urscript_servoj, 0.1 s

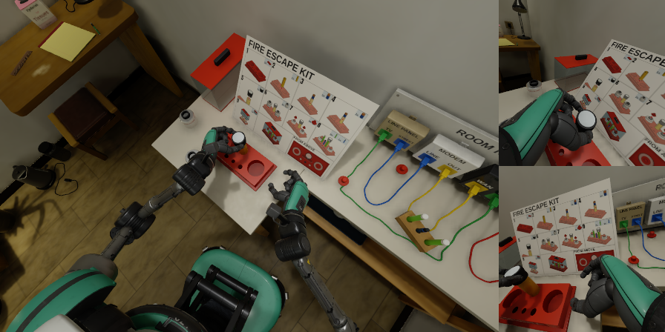R joints 50 45 -44 123 27 -62 104, 567 -54 98, 32 72 -62, 91 -40 1, 28, tips 15 17 124, 15 76 125, 6 43 74, -10 41 66, -21 39 60. L joints 50 23 -32 115 3 -91 103, 622 115 133, 58 -45 -68, -61 -79 0, 24, tips 15 -20 124, 15 -72 125, 6 -46 63, -10 -43 55, -22 -42 51. Torso joints 194. Base. Camera 401 -132 754, 24 26 -94, 44 -89 -13
servoj([0.8762, 0.7800, -0.7720, 2.1423, 0.4698, -1.0739, 1.8084]) # right
rq_move(181) # right
set_thumb([0.015, 0.017, 0.124]) # right
set_index([0.015, 0.076, 0.125]) # right
set_middle([0.006, 0.043, 0.074]) # right
set_ring([-0.010, 0.041, 0.066]) # right
set_little([-0.021, 0.039, 0.060]) # right
servoj([0.8656, 0.3999, -0.5577, 2.0046, 0.0538, -1.5923, 1.7949]) # left
rq_move(191) # left
set_thumb([0.015, -0.020, 0.124]) # left
set_index([0.015, -0.072, 0.125]) # left
set_middle([0.006, -0.046, 0.063]) # left
set_ring([-0.010, -0.043, 0.055]) # left
set_little([-0.022, -0.042, 0.051]) # left
set_torso([0.194])
set_base([0.000, 0.000, 0.0000])

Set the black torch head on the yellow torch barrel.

set_ring([-0.010, 0.040, 0.065]) # right
set_little([-0.022, 0.039, 0.059]) # right
servoj([0.8662, 0.3999, -0.5577, 2.0053, 0.0541, -1.5932, 1.7949]) # left
rq_move(233) # left
set_thumb([0.017, -0.043, 0.118]) # left
set_index([0.018, -0.050, 0.119]) # left
set_middle([0.006, -0.045, 0.064]) # left
